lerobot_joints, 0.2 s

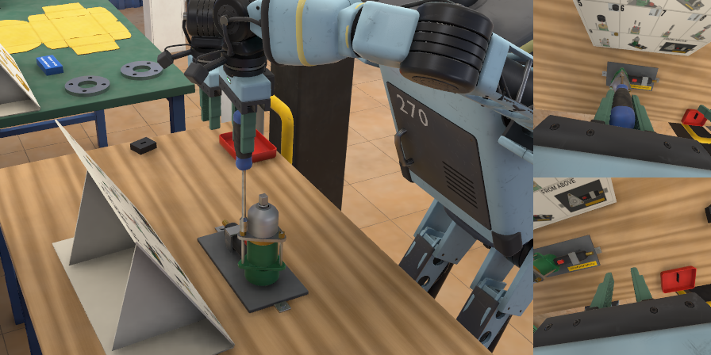R joints 134 56 -109 116 102 -85 57, 434 -269 210, 0 0 -100, 0 -100 0, 31. L joints 142 8 -108 81 122 -84 60, 489 1 306, 1 0 -100, -10 -100 0, 29. Torso joints 450. Base. Camera 925 925 849, -39 -76 -51, -89 45 2
{"right_j1.pos": 134.4, "right_j2.pos": 56.2, "right_j3.pos": -108.9, "right_j4.pos": 116.3, "right_j5.pos": 101.6, "right_j6.pos": -84.7, "right_j7.pos": 57.5, "right_grip.pos": 28, "left_j1.pos": 142.5, "left_j2.pos": 8.2, "left_j3.pos": -107.9, "left_j4.pos": 80.7, "left_j5.pos": 122.3, "left_j6.pos": -83.5, "left_j7.pos": 60.2, "left_grip.pos": 26, "t1.pos": 450.0, "forward.pos": 0.0, "left.pos": 0.0, "turn_left.pos": 0.0}

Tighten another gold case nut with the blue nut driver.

{"right_j1.pos": 134.4, "right_j2.pos": 56.1, "right_j3.pos": -108.9, "right_j4.pos": 116.1, "right_j5.pos": 101.6, "right_j6.pos": -84.8, "right_j7.pos": 57.4, "right_grip.pos": 28, "left_j1.pos": 139.1, "left_j2.pos": 9.1, "left_j3.pos": -103.7, "left_j4.pos": 81.7, "left_j5.pos": 117.7, "left_j6.pos": -85.5, "left_j7.pos": 32.7, "left_grip.pos": 0, "t1.pos": 449.9, "forward.pos": 0.0, "left.pos": 0.0, "turn_left.pos": 0.0}
